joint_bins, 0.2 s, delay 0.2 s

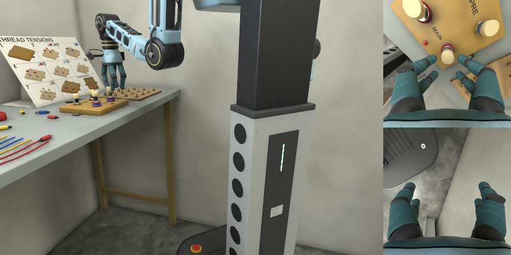R joints -12 5 -14 26 -51 -2 90, 134 -261 528, 22 -1 -98, 88 -42 20, 112, tips 19 -66 131, 19 66 131, -19 66 131, -19 -66 131. L joints 2 -2 22 113 -3 -114 169, 372 350 921, 0 0 -100, 97 22 0, 36, tips 19 26 131, 19 -26 131, -19 -26 131, -19 26 131. Torso joints 829. Base. Camera -653 503 1076, 86 -40 -31, -42 -91 -1

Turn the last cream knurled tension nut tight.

129 125 139 125 121 131 124 255 128 128 128 128 128 128 128 128 128 128 128 128 128 124 131 130 125 130 121 48 128 126 127 128 132 127 128 132 127 128 124 127 129 128 128 128
